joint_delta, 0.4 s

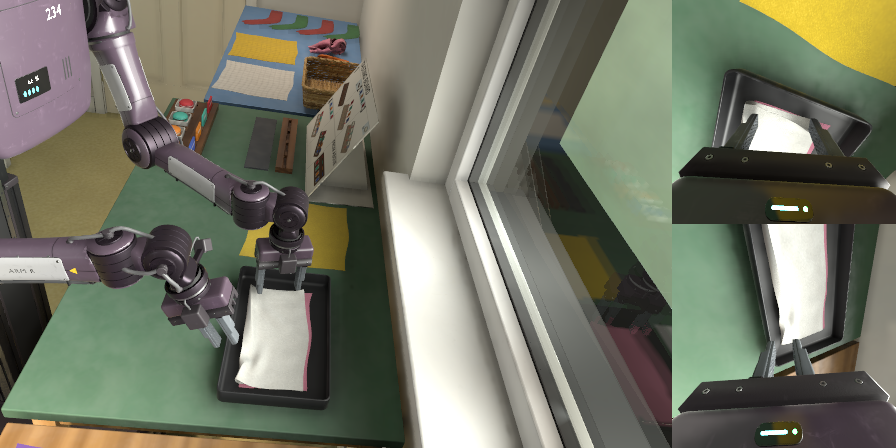R joints -4 3 -16 108 -4 -77 -84, 502 -109 92, 43 11 -90, 87 21 44, 24. L joints 20 -5 -20 73 35 -95 -72, 530 108 33, -1 -1 -100, 85 53 -2, 73. Torso joints 795. Base. Camera 738 -670 846, -11 78 -61, 95 26 16

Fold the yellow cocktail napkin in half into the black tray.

R572498459446547414557521 L506524474557473449475496 B500500500
